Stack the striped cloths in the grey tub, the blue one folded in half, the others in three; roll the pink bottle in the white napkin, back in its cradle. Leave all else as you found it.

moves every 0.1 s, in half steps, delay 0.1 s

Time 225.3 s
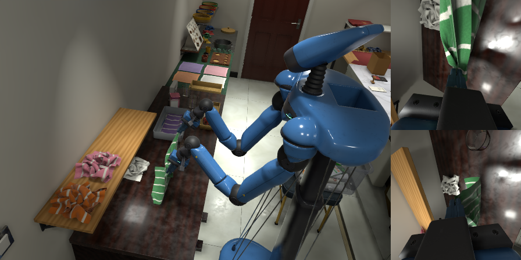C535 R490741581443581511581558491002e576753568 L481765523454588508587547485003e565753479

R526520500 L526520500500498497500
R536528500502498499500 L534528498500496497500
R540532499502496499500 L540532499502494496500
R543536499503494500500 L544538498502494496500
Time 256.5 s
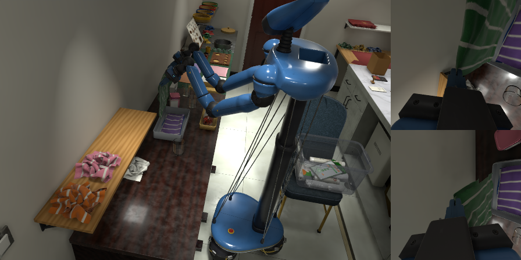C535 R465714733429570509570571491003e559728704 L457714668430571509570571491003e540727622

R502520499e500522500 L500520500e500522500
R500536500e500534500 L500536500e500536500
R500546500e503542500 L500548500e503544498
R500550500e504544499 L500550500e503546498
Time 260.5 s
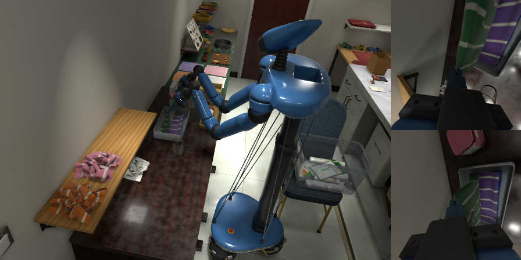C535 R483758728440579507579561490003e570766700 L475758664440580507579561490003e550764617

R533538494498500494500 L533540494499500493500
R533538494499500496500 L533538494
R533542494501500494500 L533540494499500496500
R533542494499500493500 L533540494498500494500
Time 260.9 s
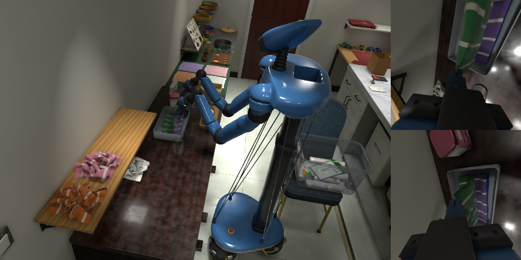C535 R490767727443582507581557490003e576771698 L482767662443582507581557490003e556769613

R531538493498500494500 L532540495499500493500
R526534494499500496500 L527536496
R522530495499500496500 L522528495500500497500
R517522496 L517520496500500497500
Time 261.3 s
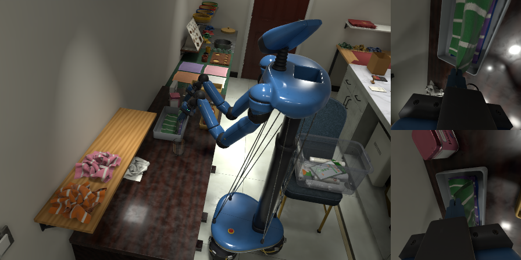C535 R496775726447584506584554489003e583776695 L488775661446584507584554490003e561774610

R509510498 L509512498
L502504499499500498500
R500500500
hold
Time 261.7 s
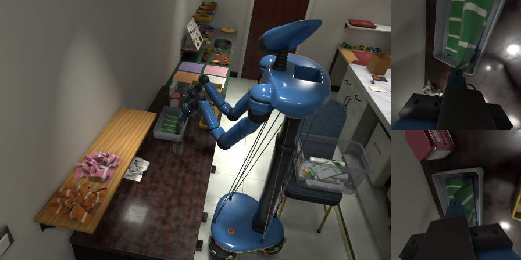C535 R498777726447585506584553489003e585777694 L490777661448585506584553490003e562775608

hold
hold
hold
R496502501500500497500 L494502502
R487504503502500496500 L487504503500502497500
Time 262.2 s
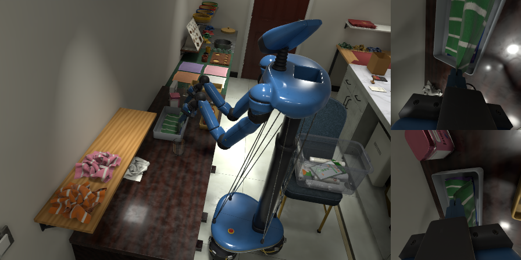C535 R498777726447585506584553489003e585777694 L490777661448585506584553490003e562775608

R480506503501500494500 L480506503499502496500
R475508504501502494500 L473508504499502496500
R468510505499502493500 L467512506499500493500
R464512506498500488500 L459512507498500488500
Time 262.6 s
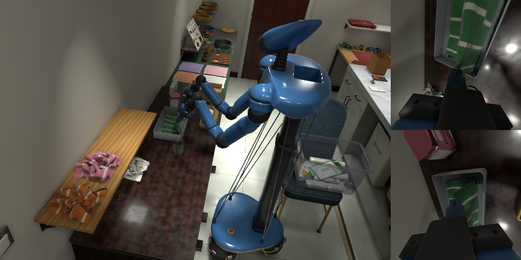C535 R492779727452587506587548489003e580774695 L484779662451587506586549489003e558772610

R458514508499500486500 L455514508497502487500
R453518509499502486500 L453518509499502486500
R455524508497502487500 L453524509499500486500
R459526510499502486500 L455526508498500484500
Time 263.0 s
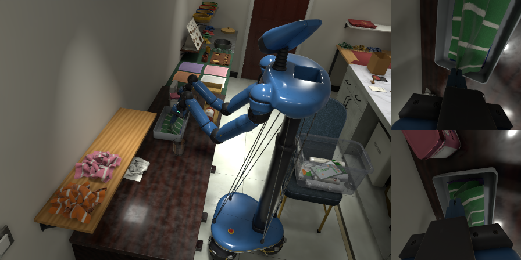C535 R483783728461592506591540488003e572769697 L475783664460592505591540487003e551767612

R462528507498500484500 L461528508498502484500
R464532506498500484500 L463532509499502486500
R468536508498502484500 L465536507499500486500
R472538507498502484500 L469538507498500484500
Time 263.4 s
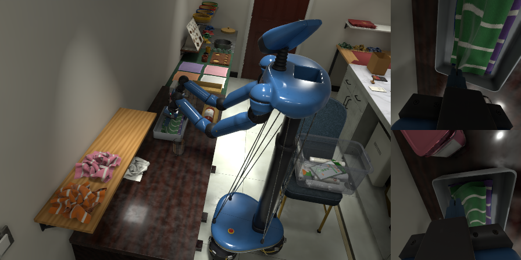C535 R474791730474597504596526486003e561757700 L465791666473596504595527486003e540757615

R477538503499500486500 L475538504498502484500
R481538502497500487500 L481536502499502486500
R488534502498500488500 L488532502498500488500
R491528502499500493500 L491528502501500492500
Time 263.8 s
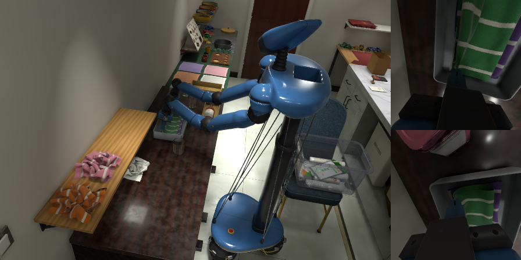C535 R470799731484599502598516486003e555750701 L460799666483599502597517485003e534750617

R493526501499500493500 L493526501501500494500
R496522501499500493500 L494524499498500494500
R497518500 L496518501499500496500
R497514500500500497500 L498512501500500497500
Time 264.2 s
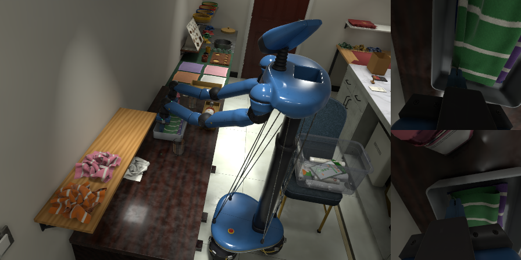C535 R468805731489599502598511486003e550741702 L459805667489599502598512485003e530743618

R498506501 L500506500500500497500
hold
hold
hold
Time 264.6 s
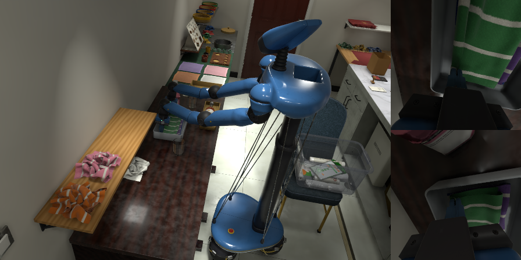C535 R468806731490599502598510486003e549739703 L458806667490599502598510485003e529742619

R500500500498500501521 L500502500500500500521
L498502501
hold
hold
R499498498
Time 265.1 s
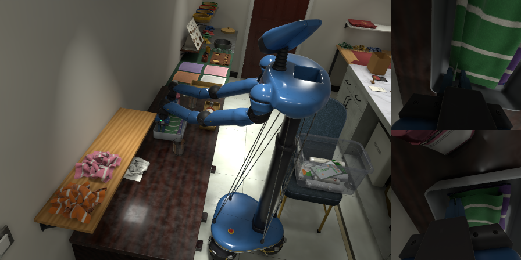C535 R468806731490599501598511486010e549740703 L458806667490599502598510485024e529741619

hold
L500498500
R498498501 L498498501
R494496502500500503500 L494494502500500503500
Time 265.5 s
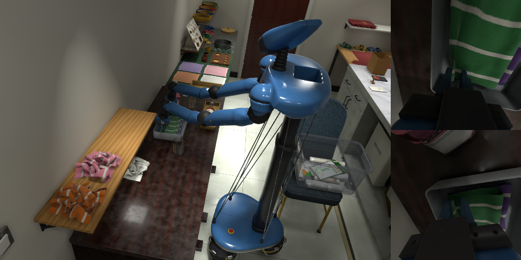C535 R468806731490599501598511486024e548739703 L458806667490599502598510485024e529741619

R491492502 L490492500499500506500
R490486500499500506500 L488486502501500507500
R488478502502500509500 L491482502502500509500
R494472502502500512500 L496472501502500512500
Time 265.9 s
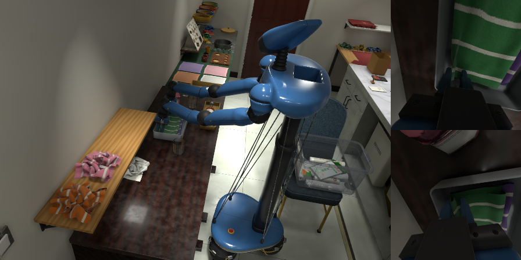C535 R466804732487599501598513486024e548738703 L456804667486599502598514485024e529741619

R500462500503500513500 L500462500503500513500
R504452499502500516500 L503452500502500516500
R506446498504500517500 L504446499502500516500
R512442498504500517500 L510440497502498516500
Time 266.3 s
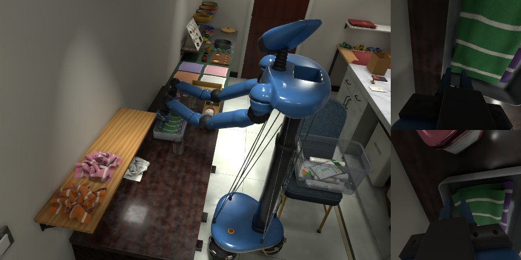C535 R465796732477597503596523486024e553747702 L456796668476597504596524485024e533748617

R517440496501500517500 L517438496504500517500
R526436494501500517500 L526436494502500519500
R533432494504500517500 L533434494502500519500
R538434493504500517500 L538436493502500519500
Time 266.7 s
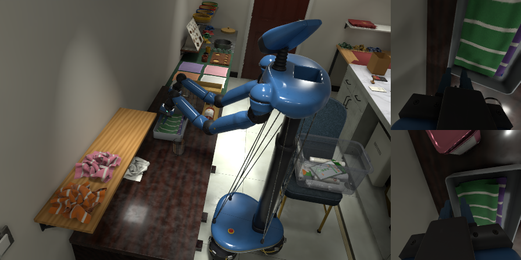C535 R470781731462592505591538487024e562758700 L460781667462592506591539487024e541758616

R538440493502500516500 L538440493502500516500
R532452495501500514500 L531450493502500512500
R522464495500500510500 L523462497500500510500
R510480497 L512482498
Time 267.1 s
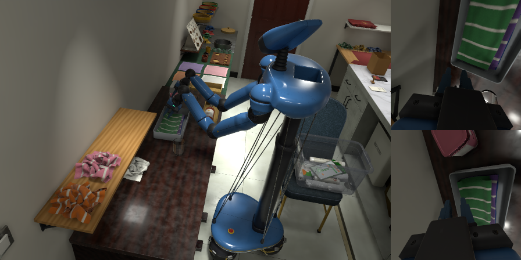C535 R478769730451587507586549487024e567763700 L468769665452587507586549487024e546762616

L502496499
R498500501500500500500
hold
L500498500
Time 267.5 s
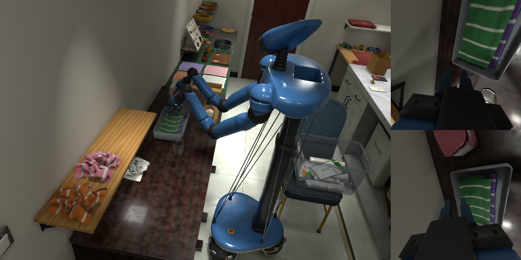C535 R478767729450587507586550487024e567763700 L469767665450587507586550487024e546762616

R503490500e500492500 L501490502e500492500
R502476499e500478500 L502476499e500478500
R500462500e500464500 L502462499e500464500
R500450500e497456500 L502450499e498456501
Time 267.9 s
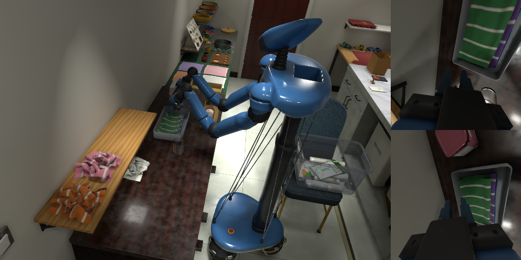C535 R478765729450587507586550487024e567761700 L469765665450587507586550487024e546759616

R502448499e496454501 L500448500e497454502
R502452499e497458500 L500454500e498458501
R500460500e500460500 L500460500e500462500
R498462501e500460500 L500460500e500462500
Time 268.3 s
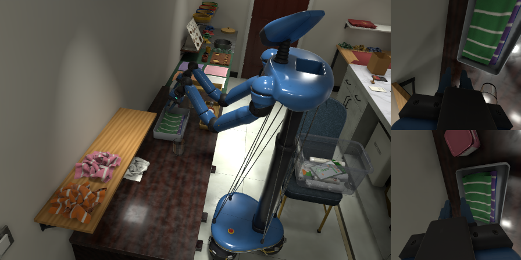C535 R478754729451587507586550487024e566751700 L469754665450587507586550487024e545750616

R500462500e502462499 L500462500e502462499
R500460500e502462499 L500462500e502462499
R502464499e502462499 L502464499e502464499
R502474499e506468498 L502474499e505468496
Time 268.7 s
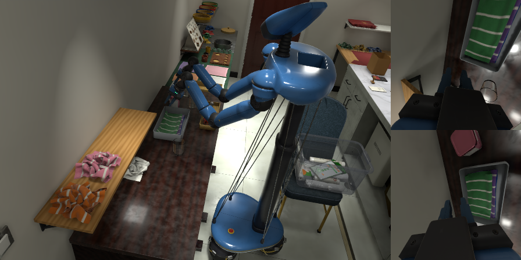C535 R478746729450587507586550487024e566743700 L468746665450587507586550487024e545741616

hold
hold
hold
hold
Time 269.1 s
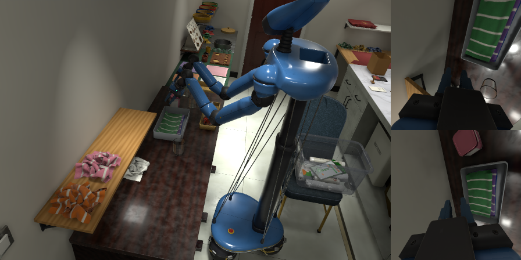C535 R478743729450587507586550487024e567739700 L469743665450587507586550487024e546737616

hold
R499492493504494499500 L499492496504494499500
R499488486510488500503 L498488491510488500503
R498486481512486498500 L496486488512484498500
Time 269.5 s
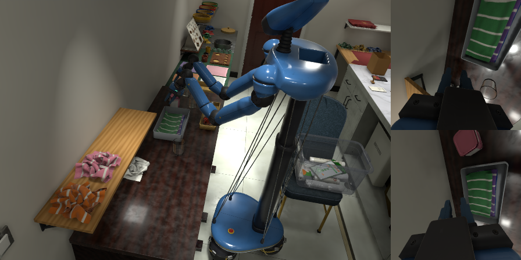C535 R478742729451587507586550490024e566738700 L468742665451587507586550489024e546737616

R497484480512484498504 L493486488512482498504
R495482478514480499500 L493482488514480499500
R496482475516478498500 L493482488516480498500
R494480474516478498500 L492480486516478498500
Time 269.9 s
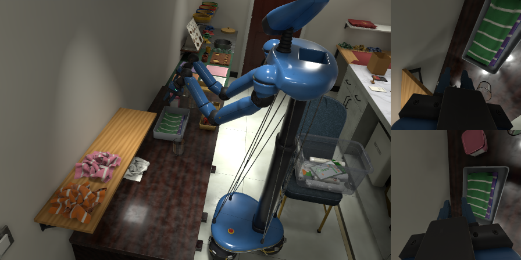C535 R477739725450586509587549506028e565738697 L467739662450586509587550506028e544736615

R494478474517476499503 L492478483517476499500
R495478471519474498500 L492478481519474498500
R495478468519474498500 L491478482519474498504
R495476468519474498500 L489476483519474498500
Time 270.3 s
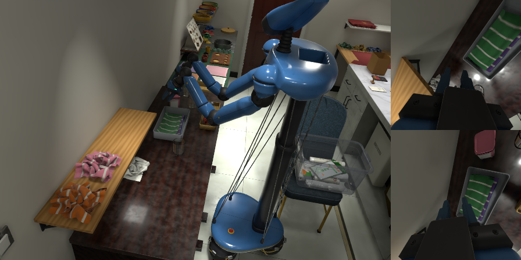C535 R476734718450586512584545531031e562737693 L465734658450585512584545531028e542736613

R494476467519472498500 L491476482520472497505
R495476468522472498500 L491476482522472498500
R495476468522472498504 L491476482520472499507
R494476467520472497500 L491476482519472498500
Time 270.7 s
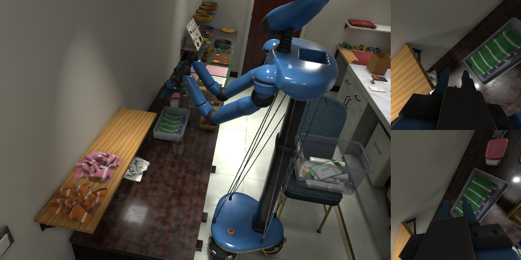C535 R475729712448584514576538552031e561736690 L463729655448584514577538552033e540735612

R494476467520474497505 L491476482520472497500
R493478469519474498500 L491478482520472497500
R495478471519474498506 L491478482519474498500
R495478471519474498500 L492476483519474498500
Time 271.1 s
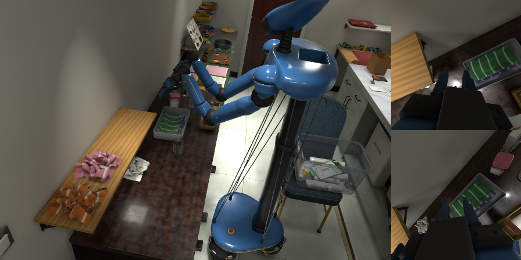C535 R474724704447583516564527572036e558734686 L461724651447583516564527572035e537734610

R495478471519474498500 L492478483519476498503
R495478471517476499500 L492480483517476499500
R496480475517478499503 L492482483516478498505
R497484477514480499500 L494482487514480499500
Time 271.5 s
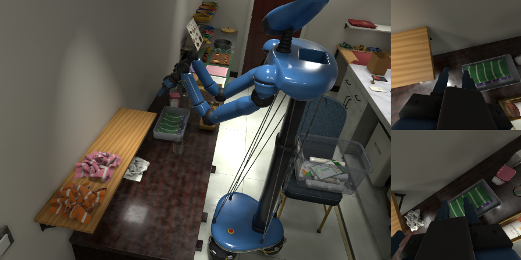C535 R472720698445582517549515586037e556733682 L459720647445582517549515586035e535732609

R497484477513482497500 L493482488514480499500
R498486481512484498500 L494484489512482498500
R498488484510484500500 L495488491510486500500
R497490487510488500500 L497490493510488500500
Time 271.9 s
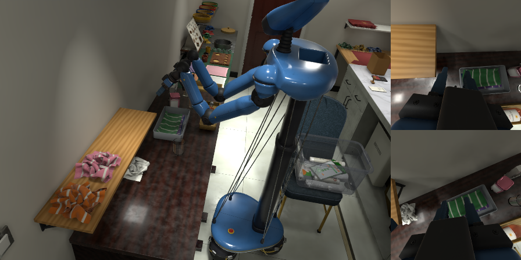C535 R472716693443580518536505593040e555731679 L457716644443581517535505593040e534731608

R497490490507490499503 L498492494507490499503
R499494493 L499494496
hold
hold
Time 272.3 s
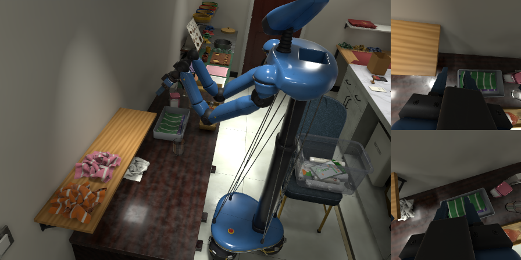C535 R471715691442580517529500596042e554731678 L457715643442580517529500596040e533731608

hold
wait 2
B500501500
B500505501
B499511501
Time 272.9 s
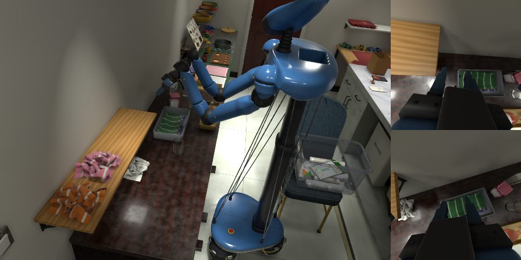C535 R471715691442580517529501596043e554731677 L457715643442580517529500596043e533731607

B499517502
B498522502
L498500491502500499500 B498527503
B497532504
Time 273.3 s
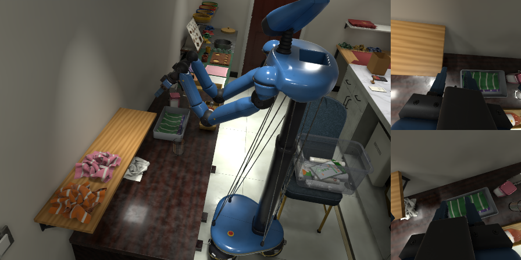C535 R469715684442580517529501596043e552731671 L455715636442580517528501596043e531731600

L500498497 B497537505
B497541504
B497545505
B496548506
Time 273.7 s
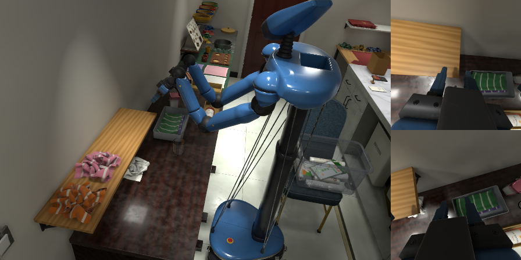C535 R465715666442580516527501596043e548731655 L451715618442580516527500596043e528730583

B496551506
B496555506
B496557506
B495559507
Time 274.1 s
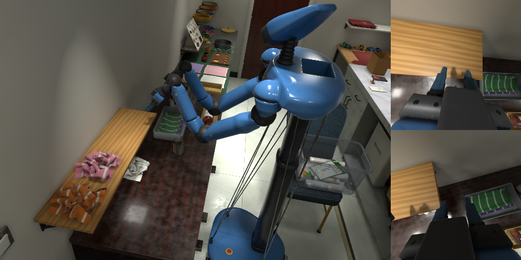C535 R459715641442580515526501597043e543731631 L446715592442580515525500597043e524730559

B495560507
B495562507
B495562507
B495562507
